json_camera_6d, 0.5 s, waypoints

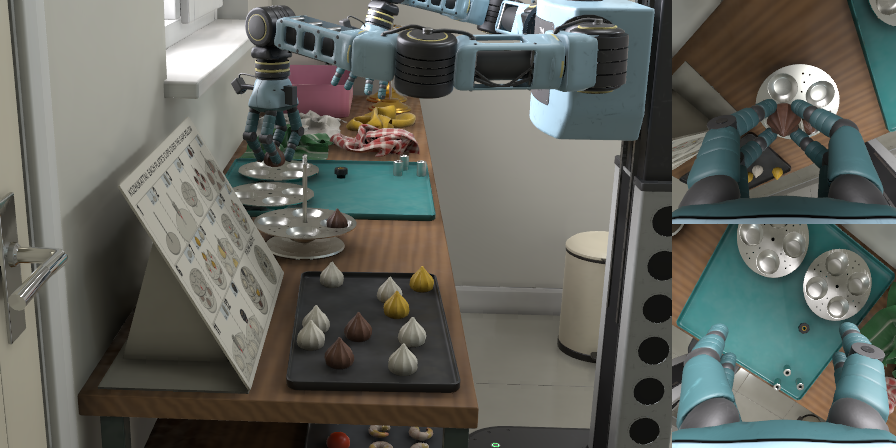R 49 -298 2103, -30 95 11, -53 -26 81, 112, tips 19 -66 131, 19 66 131, -19 66 131, -19 -66 131. L -108 -123 1699, 0 96 29, 61 -23 75, 14, tips 19 15 131, 19 -15 131, -19 -16 131, -19 15 131. Base. Camera 564, 1 -95 -30
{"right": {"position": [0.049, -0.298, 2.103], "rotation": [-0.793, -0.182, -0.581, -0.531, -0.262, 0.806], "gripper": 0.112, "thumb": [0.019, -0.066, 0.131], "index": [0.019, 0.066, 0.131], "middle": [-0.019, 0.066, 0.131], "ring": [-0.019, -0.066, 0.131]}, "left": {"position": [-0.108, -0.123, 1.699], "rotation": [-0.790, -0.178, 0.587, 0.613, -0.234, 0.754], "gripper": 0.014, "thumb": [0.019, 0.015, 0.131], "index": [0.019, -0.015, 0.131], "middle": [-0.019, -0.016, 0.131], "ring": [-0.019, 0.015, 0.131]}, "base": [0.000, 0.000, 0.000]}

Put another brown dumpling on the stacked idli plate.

{"right": {"position": [0.049, -0.298, 2.102], "rotation": [-0.793, -0.182, -0.582, -0.531, -0.262, 0.806], "gripper": 0.112, "thumb": [0.019, -0.067, 0.131], "index": [0.019, 0.066, 0.132], "middle": [-0.019, 0.066, 0.131], "ring": [-0.019, -0.066, 0.131]}, "left": {"position": [-0.111, -0.044, 1.724], "rotation": [-0.793, -0.185, 0.581, 0.610, -0.229, 0.759], "gripper": 0.000, "thumb": [0.018, 0.009, 0.129], "index": [0.019, -0.007, 0.128], "middle": [-0.019, -0.007, 0.128], "ring": [-0.019, 0.006, 0.128]}, "base": [0.000, 0.000, 0.000]}
